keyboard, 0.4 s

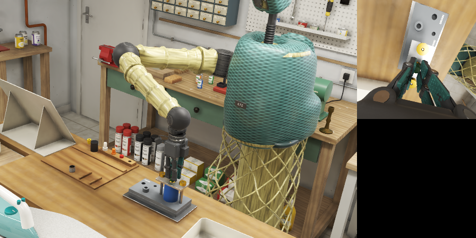R 62 889 1540, 0 100 0, 57 0 82, 13. Camera 1042, 4 39 92, 100 -9 0

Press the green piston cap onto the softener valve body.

> a1 w1 z13
